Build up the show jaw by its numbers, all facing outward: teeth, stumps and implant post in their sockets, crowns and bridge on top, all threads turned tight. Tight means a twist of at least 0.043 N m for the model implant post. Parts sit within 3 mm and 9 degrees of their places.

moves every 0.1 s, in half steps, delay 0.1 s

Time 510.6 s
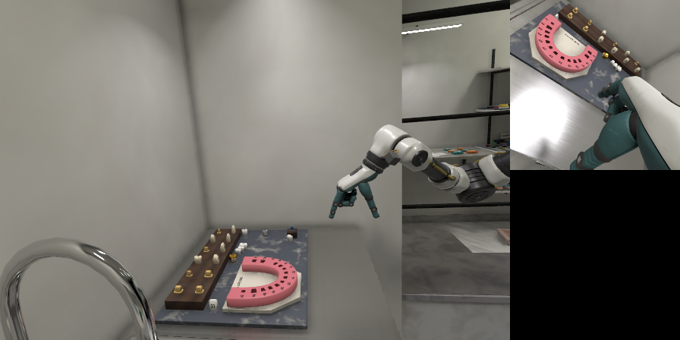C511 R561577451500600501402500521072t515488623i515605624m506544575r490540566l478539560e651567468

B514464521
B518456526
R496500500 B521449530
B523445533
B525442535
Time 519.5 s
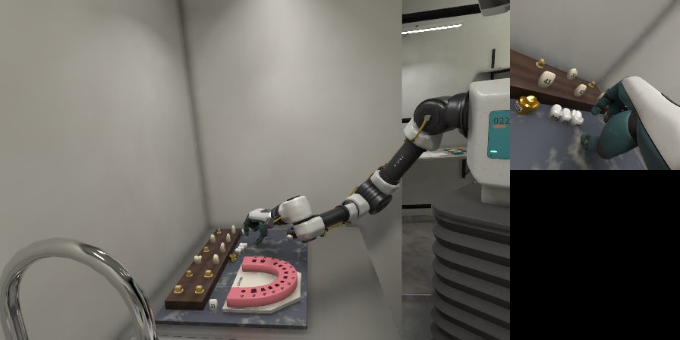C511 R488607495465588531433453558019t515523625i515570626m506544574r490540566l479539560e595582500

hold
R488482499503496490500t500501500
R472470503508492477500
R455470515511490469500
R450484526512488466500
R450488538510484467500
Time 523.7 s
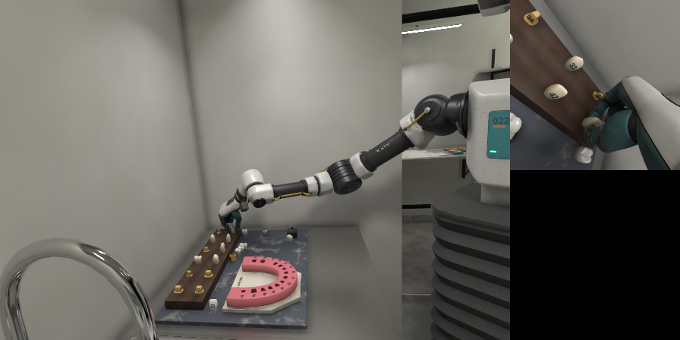C511 R470606523506594534402500518003t515534624i516560626m506544570r490540562l479539556e572562504

R524444439504492496500
R533460412505488493500m500500497r500501498
R537478399505488493500t501508498i501492498l500501499
R541490393503486494500t501510497i501491497m500500497l500501498
R541494393503486494500t501511497i501490497r500501498
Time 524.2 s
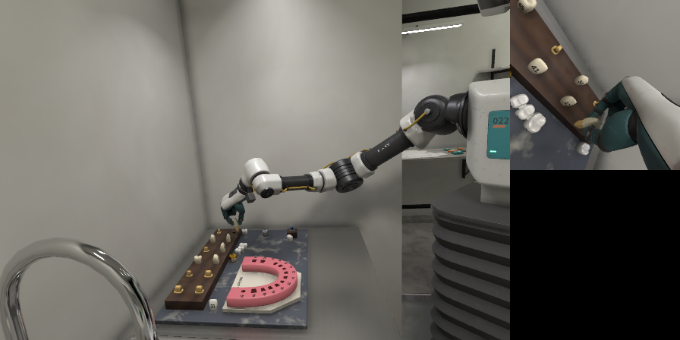C511 R477597504506592538400503509003t515534625i516559626m506544566r490541559l478540554e575566503

R541496395503486494500t501512496i502489496m500501498l500501498
R543496395504486496500t501513496i502488496m500501498r500501498l500501498
R547494396502486498500
R549492396502484498500t501511497i502490497r499501498
R551492400500484500500t501512496i502489496m500500499
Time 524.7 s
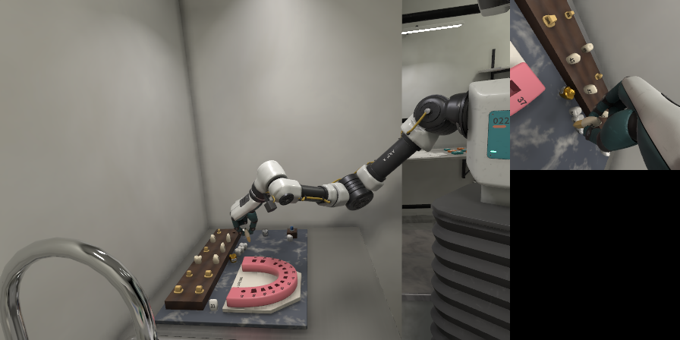C511 R486596480505591541400506497002t515535625i516558625m507545564r490542557l478542551e578575492

R556494401498482500500t501510497i502490497r499501499
R560494405494480503500t501507498i501493498
R562494409492480505500t501508498i501492498m500500501
R565494412492480505500t500506498i500493497r500500501
R562498419492482505500t501508498i501491497l501500501
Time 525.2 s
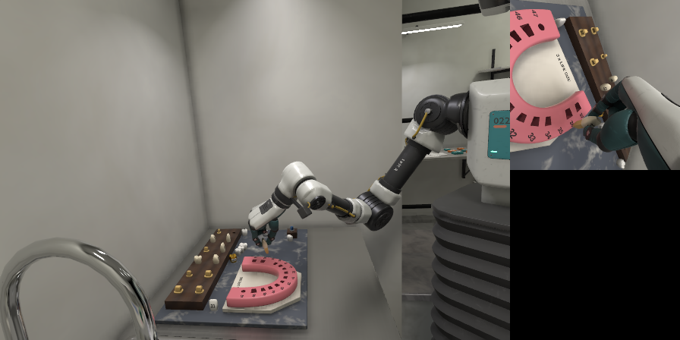C511 R500595455496592538402504480002t515535624i516559626m507545563r490543556l478542551e587587475

R547506436492486503500t501507498i501492497
R530514461494490503500t501507498i501494498m500499501r500500501l501499501
R514512482t501506498m500499502l500499501
Rr500499501l500499501
Rr500499501
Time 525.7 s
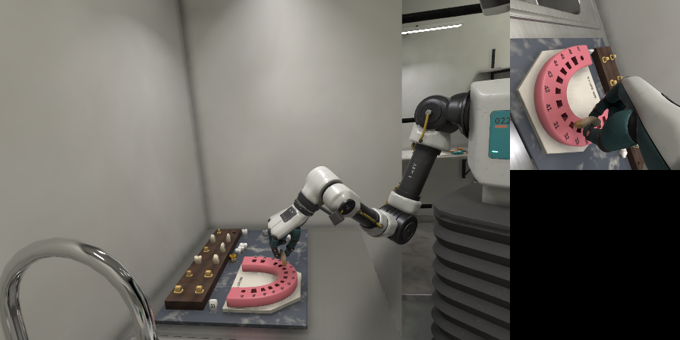C511 R510597441489594533405500469002t515535624i516559625m507544565r490542558l478541552e597593465

hold
hold
R502498500
R502500502496498500500
R502504502
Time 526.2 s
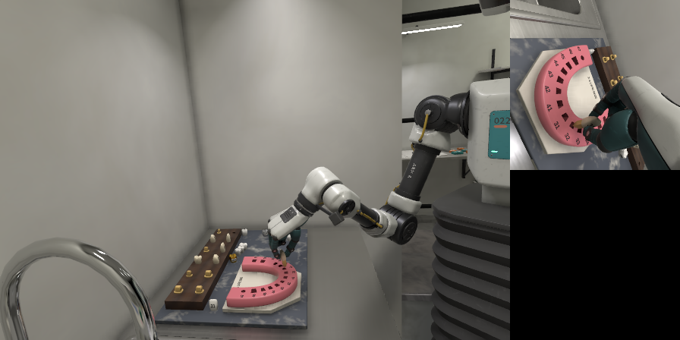C511 R510598442489594532405499469002t515534624i516559625m507544566r490541558l478541553e597593466

R502506502
R502510500
R502510498500500502500
R502508498
R502508498
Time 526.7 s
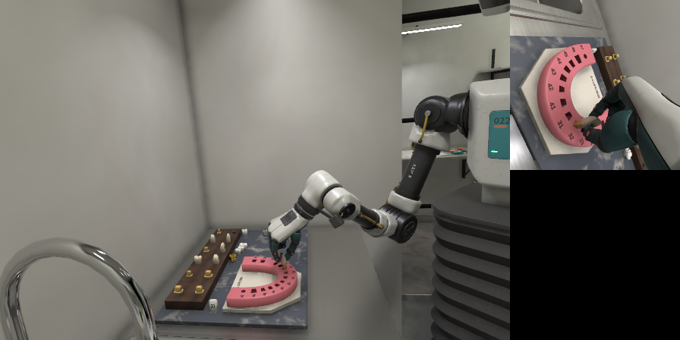C511 R510600442488594531405499469002t515534624i516559625m507544566r490541558l478541553e599594467

R502508500
R504510500
R502508500
R502510498
R502508498
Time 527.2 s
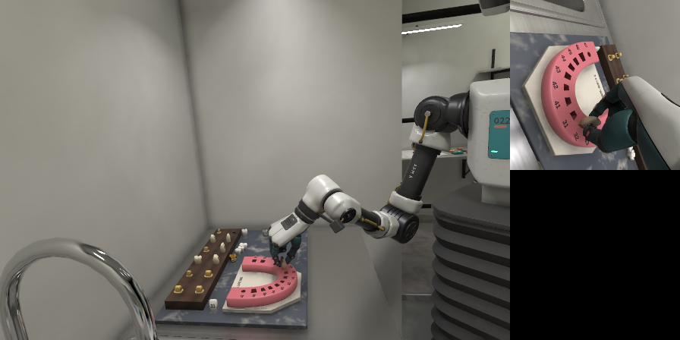C511 R510603442488594531405498469002t515534624i516559625m507544566r490541558l478541553e600594468

R502508498
R502506498
hold
R502496498t501508498i501493498m500500501l501500501
Rr500501500l501500500
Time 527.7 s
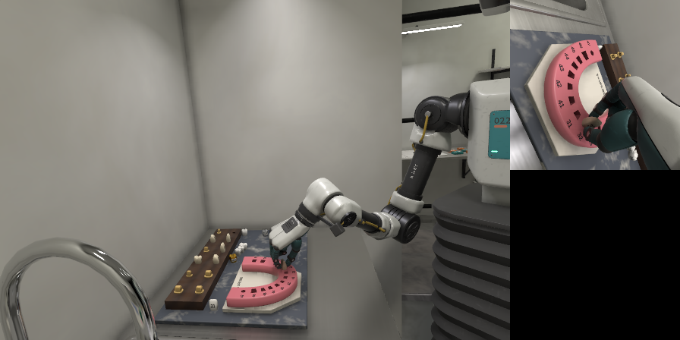C511 R510605442488594531405498469002t515534624i516559625m507544566r490541558l478541553e601594468

Rm500500499
Ri501492498r500501499
R502498498
hold
Rt501507498i501494498
Rt500503499i500498499
Rt500499500i500501500
Rt500497500i500503500
Rt500495500i499505500
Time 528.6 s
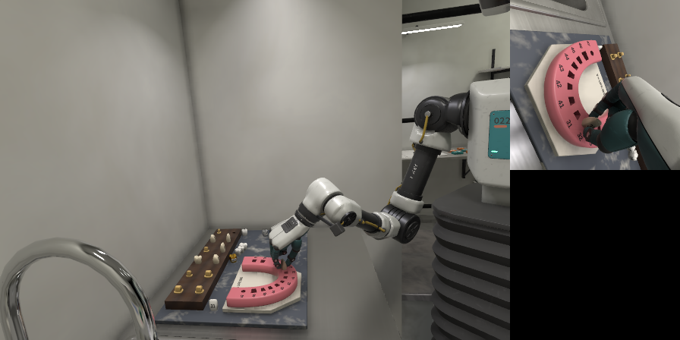C511 R510605442488594531405498469004t515533624i516559625m507544565r490542558l479541553e601594468

Rt500494500i499507500m500499503r500500502l500499502
Rt500496500i499505500m500498504l500499504
Rm500500507r500497504
R502494498r500498504l500500503
R502476498r500500503
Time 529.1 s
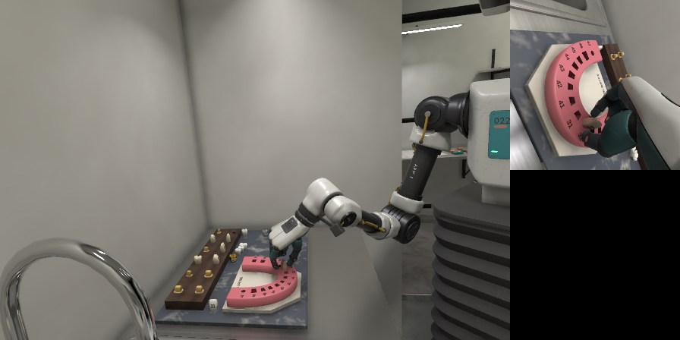C511 R510605442488594531405498469012t514527624i515566625m507543570r490541561l478540556e601594468

R500458502500502500500t500497500i500503500m499500502r500501503l500500502
R486454522496506498500m499500502r500500502
R469464546492512497500i500503500r500500502
R453480569490516497500r500499501l501500501
R445494582490518497500t501499500r500500501
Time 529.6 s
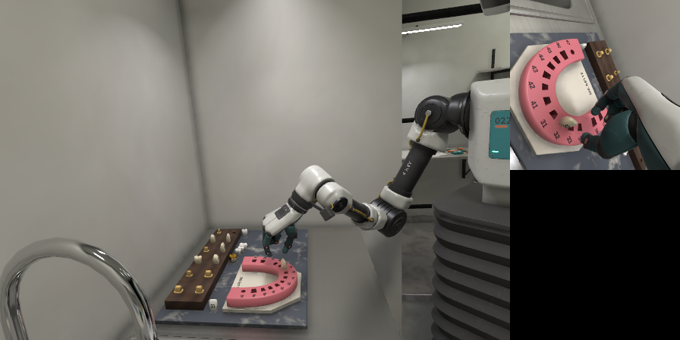C511 R506597448491596528403499474017t514524624i515569625m506543574r490541565l478540559e594591474

R443502587488518497500l501499501
R443502587486520498500
R443500585486520498500
R443500585488520499500
R443502585488518499500
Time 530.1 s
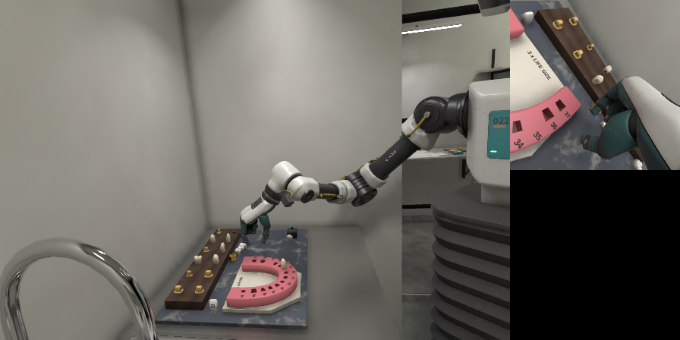C511 R489598473499599517400500493018t515524624i515570625m506544574r490540566l479539560e582571505

R441502587488518501500
R441502587488520501500
R441502587488520501500
R445502582488518501500
R452500576488516503500
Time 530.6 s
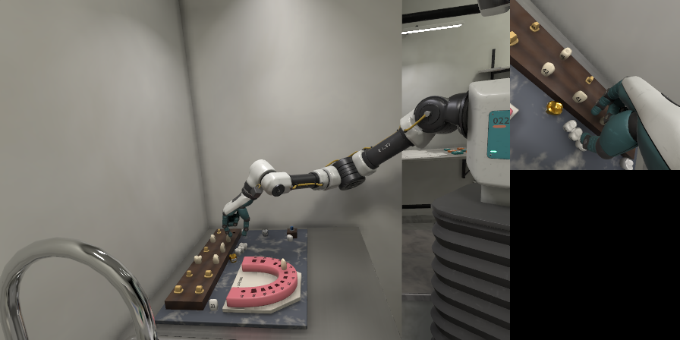C511 R475600493501600506400500509018t515524624i515570625m506544574r490540566l479539560e577562510

R462500560492514503500
R473500543494510503500
R486500520
R497496506500502500500
hold
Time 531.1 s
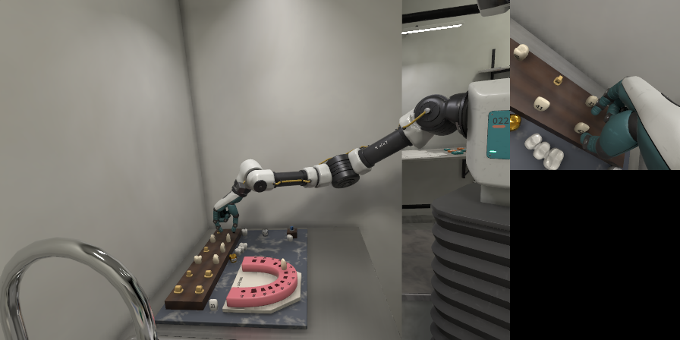C511 R467601505500600500402500517018t515524624i515570625m506544574r490540566l479539560e572559506

hold
hold
R502512500t500502500i500498500
R502524500t500507499i501494499m500500498r500500498l500501498
R504530498t500502500i500498500m500500501r500499500l500501500
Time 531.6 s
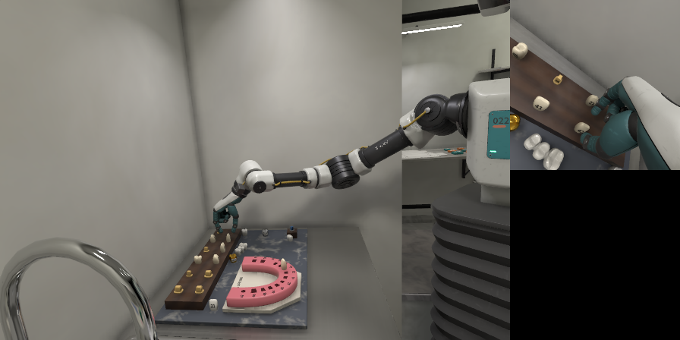C511 R466603505500600500402500518015t515526624i515568625m506543573r490540566l479539559e572560505

R504526498t500506499i500494499m500500499r500500499l500500499
R504520500t499500500i500499500m500500501r500500501l500500501
R502512500t500505499i500495499m500500499r500501499l500500499
R504506500t500500501i500499500m500500501r500500501l500500501
R502500498t500505499i500495499m500500499r500500499l500500499
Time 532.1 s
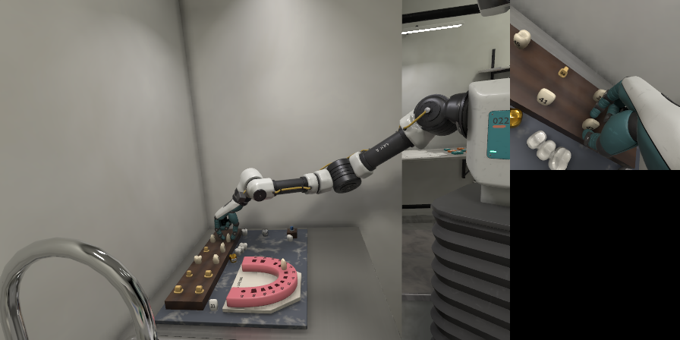C511 R467609505500600500402500518007t515531624i516563625m506543573r490540565l479539559e572562503

Rt500497501i499502501m500500501r500500501l500500501
Rt500504500i500498501
Rt500498501i500498501
Rt500499500i500495500
Ri501494500
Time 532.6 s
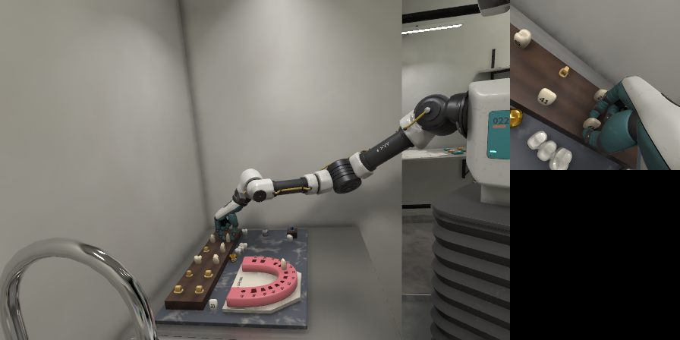C511 R466609505500600500402500518006t515531625i516561626m506543574r490540566l478539560e572562503

Ri501494500
Ri501494500
Rt500503500i500497499
Rt501508498i501493497m500500499r500500499l501500499
Rt501512497i502489495m500500497r500500497l501500497
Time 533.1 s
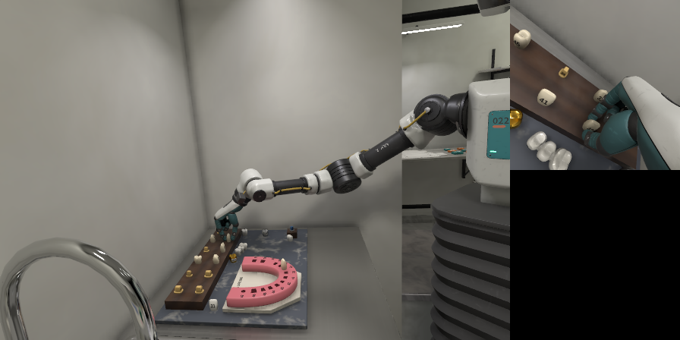C511 R466609505500600500402500518006t515529625i516556626m506543574r490540566l478539560e572562503

Rt501513496i502488495
R504492500t501512497m500500497r500500497
R504472500m500500497r500500497l500500498
R506452495m500500497l500500498
R517442472500506500500m500500497r500500497l500500498
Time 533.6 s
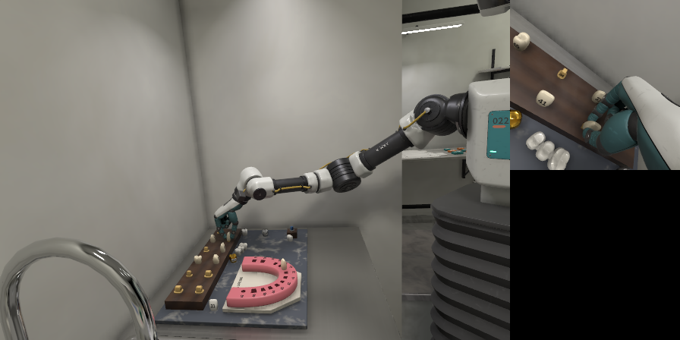C511 R466606505500600500402500518002t515532624i516554625m506543570r490540562l479540556e572562504

R530446446500512500500t501507498i501493498m500500497r500500497l501501498
R544460423500516500500t501504499i501496499m500500497l500501498
R549478410500516500500t501506499i501495499r499501498
R552490402500516500500t501507498i501494498m500501498l500501499
R550494402500516500500t501509498i501492497m500501498l500501498
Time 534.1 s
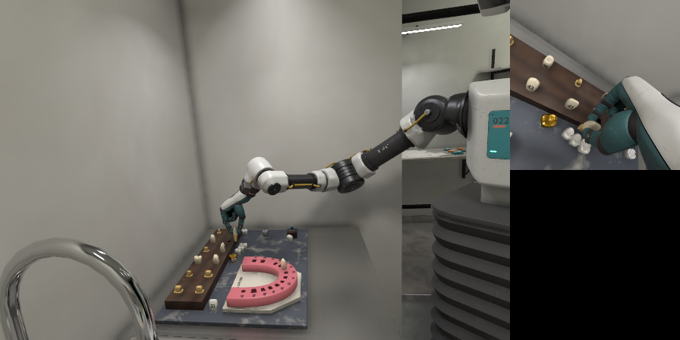C511 R475597488500600500404499529003t515532624i517555625m506544566r490541558l479541553e575563506

R551494400500518498500i501491496r500501499
R551494400500518498500t501511497i502490496m500500498r500501499
R552494402500518500500r500501499
R552494402500516500500m500500499r500501499
R552494404500516498500r500501499
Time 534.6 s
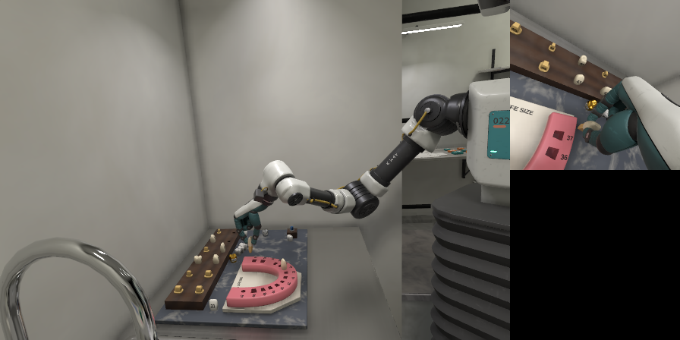C511 R490596461499600500411499545003t515532624i517554625m506545563r490542557l478542551e579581480

R552494404500516498500
R550494404500518500500
R550494404500518500500
R550496408500516498500
R545500417500514500500t501508498i500494498
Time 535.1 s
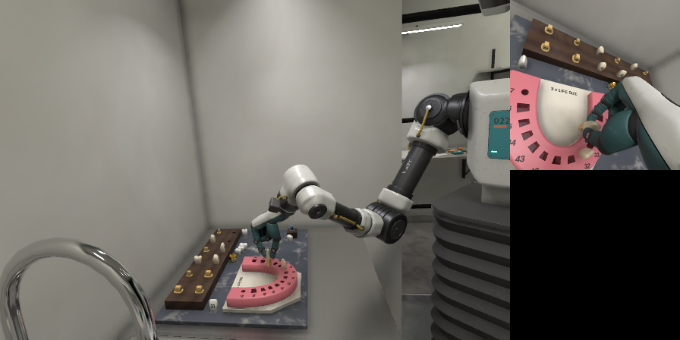C511 R501595438500600500418500557003t515532624i517554625m506545563r490543556l478542551e585587455

R533508438502512500500t501505499i499497500m500500501
R522514461i500497499m500500502r500500501l500500501
R512510483500504500500t501504499m500500503r500499502l500499502
Rt501505499i501493498
hold
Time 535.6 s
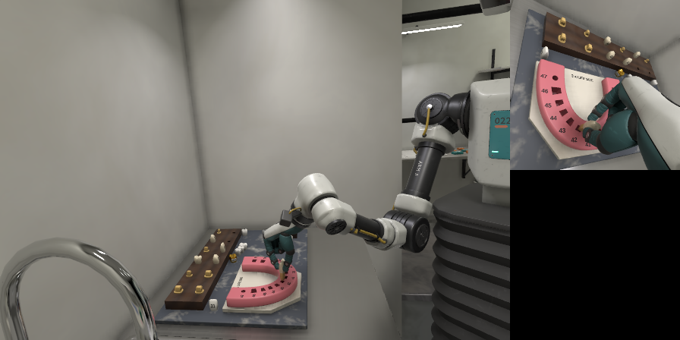C511 R507598427500600501422500563003t515532624i516556625m506545565r490542558l478541553e592587439

hold
hold
R500498500502502498500
R498500500504506496500t500507498i501495498m500499501r500500501l501500501
R498504500504506496500
R500506498
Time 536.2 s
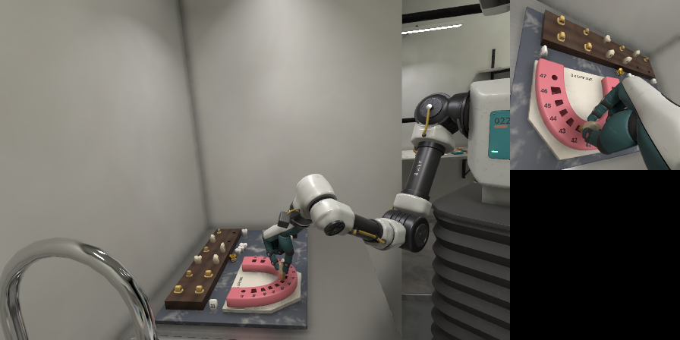C511 R507598427502600502423500564003t515532624i516555626m506544566r490542559l478541553e591587438

R502508500
R502506500
R502506500
R502506500
R504508500
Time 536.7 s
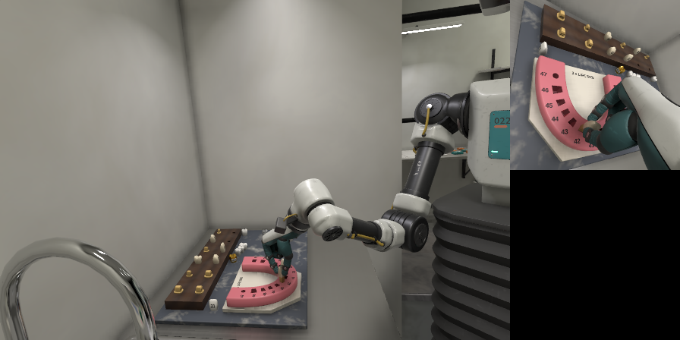C511 R507601427503600502424501565002t515532624i516555626m506544567r490542559l479541554e591587438

R504508500
R504508500
R502508500
R502508500
R502508500
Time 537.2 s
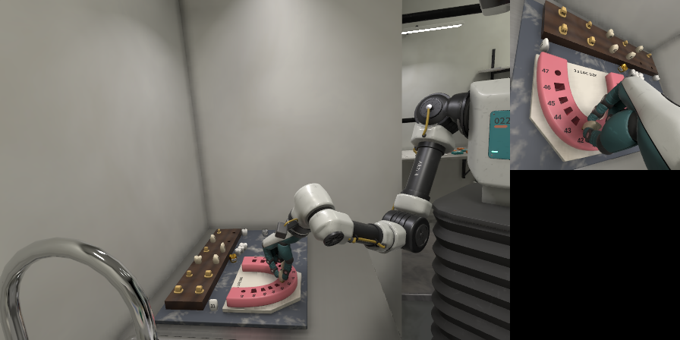C511 R507603427503600502424500565002t515532624i516555626m506544567r490542559l479541554e592587439

R504506500
R504496500t501508498i501493498m500500499l500500499
R504494502r500501499
Rm500501498
Rr500501498
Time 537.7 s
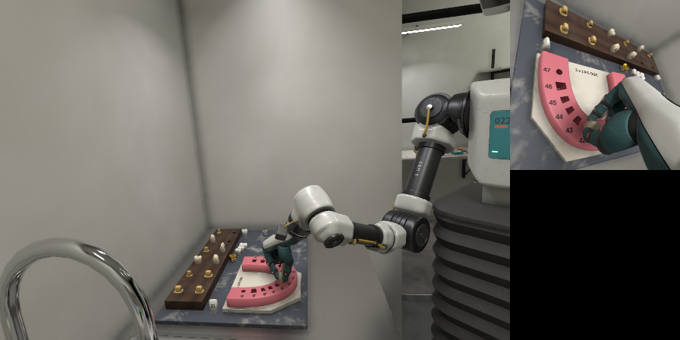C511 R507604427503600502424501565002t515532624i516555626m506544566r490542559l478541553e592587439

hold
hold
R504498500t501510497i501492497m500500499l500501499
R504502500t501511497i501490497r500500499
R502504498t502512496i502489496m500500498l500501498
Rt502513496
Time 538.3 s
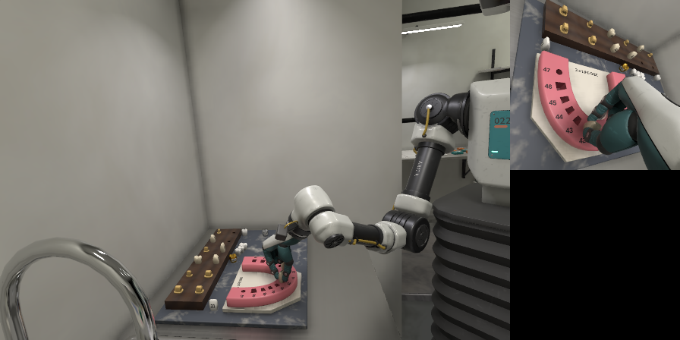C511 R507604427502600502424500565002t515532624i516554626m506545564r490543557l478541552e592587439

R504502500r499501499
hold
Ri501490496
R502496500
hold
hold
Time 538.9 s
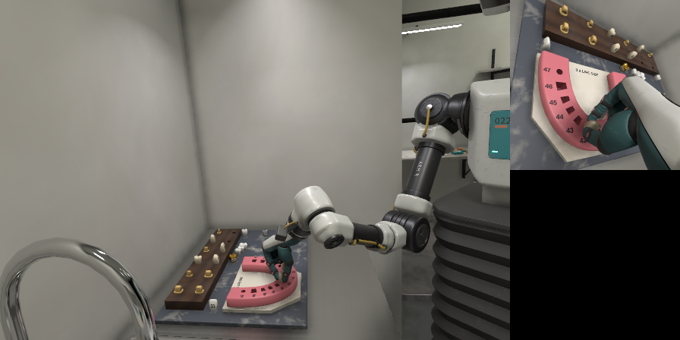C511 R506604427503600502424500565002t515533624i517554625m506545563r489543556l478542551e592587439

hold
hold
hold
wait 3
Rt500507498i501494498
Rt500501500i500499500
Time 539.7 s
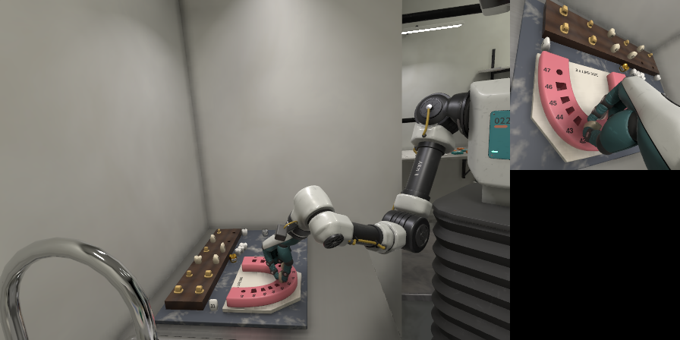C511 R506604427503600502424501565002t515533624i516554625m506545563r489543556l478542551e592587439

Rt500498500i500502500
Rt500496500i499504500
Rt500493500i499511500m500500502r500499502l500499501
Rt500493500i499512499m500498504r500498503l500498504
Rt500497500i499508500m500499507r500498507l501497504
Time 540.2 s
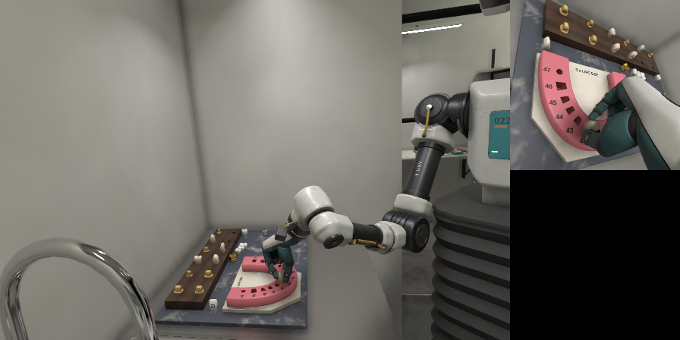C511 R506604427503600502424501565011t515527624i516561626m506545564r490543557l478541551e592587439

Rt500502500i500502500m500500504r500499504l501499505
R504486498i500499500m500500503r500500504
R504468498m500500502l501500503
R497448508500498500500t500496500i500504500r500500502l501499502
R481436528500490500500m500500502r500500502l500500502
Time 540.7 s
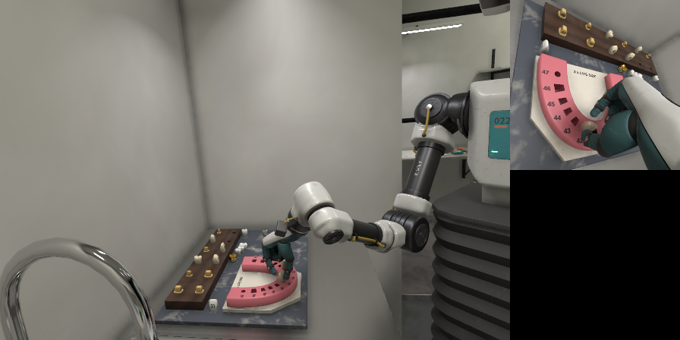C511 R507601427503600502424501565012t515528624i516566625m507543570r490541563l479539557e591587438

R463442552500484500500m500500502l500500502
R450462574500480500500m500500502r500499501
R441482587500480502500m500500502
R440492591498480502500m500500502r500499501
R439494589498478502500
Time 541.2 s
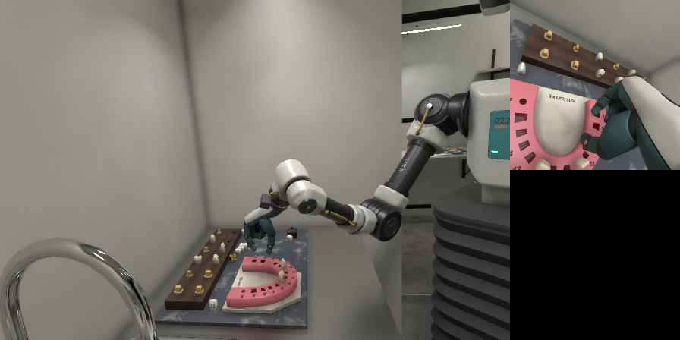C511 R494592443502600503415500553019t515523624i516570625m507543573r490541565l478539560e580583453

R439494587498478502500
R439496585498480502500
R437496589498480502500
R439496587500480502500
R439498589500480502500
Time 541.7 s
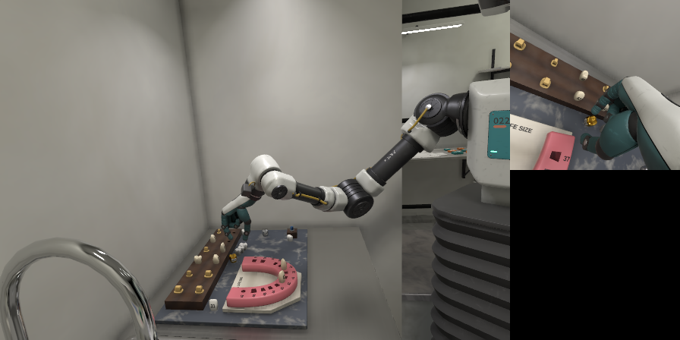C511 R478591466501600501407501536019t515523624i516570625m507543574r490540566l478539560e571575479

R441504585498480502500
R444516579498480502500
R458530561498484502500
R479540532498488502500
R497536506500492502500
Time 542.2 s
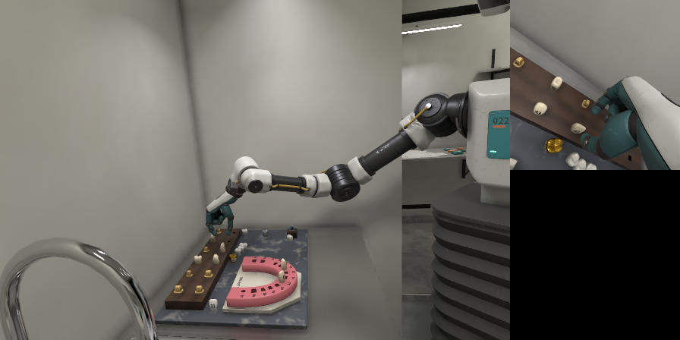C511 R464596486501600500402501520019t515523624i516570625m507543574r490540566l478539560e566565490

R504520498
hold
hold
hold
hold
R502510500t500502500i500498500
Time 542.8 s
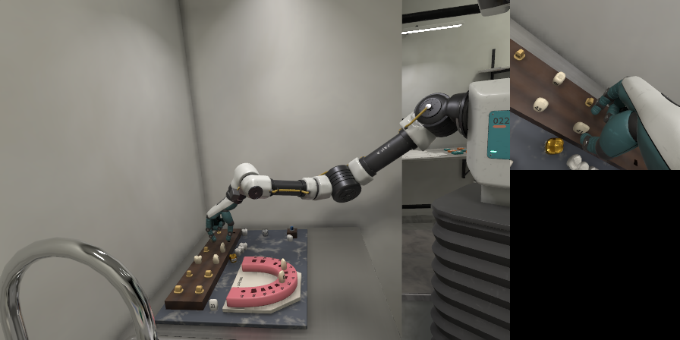C511 R463600486500600500402500518019t515523624i516570625m507543574r490540566l478539560e567566490

R502524500t500506499i500493499m500500499r500500499l501500499
R502530498t500502500i500498500m499500500r501500500l501500500
R502526498t500506499i500494499m500500499r500500499l500500499
R502518500t500499500i500499500m500500501r500500501l500500501
R504514500t500505499i500494499m500500499r500500499l500500499
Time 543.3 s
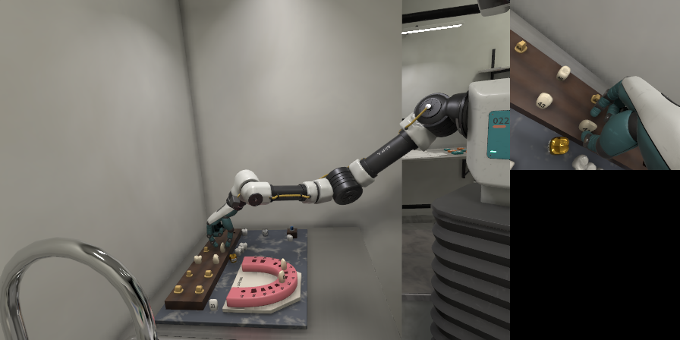C511 R463607486500600500402500518013t515527624i516566625m506543573r490540566l479539559e567567489

R504506500t499498501i499503501m500500501r500500501l501500500
hold
Rt500497501l500500501
Rt500504500i500494500
Rt500506500
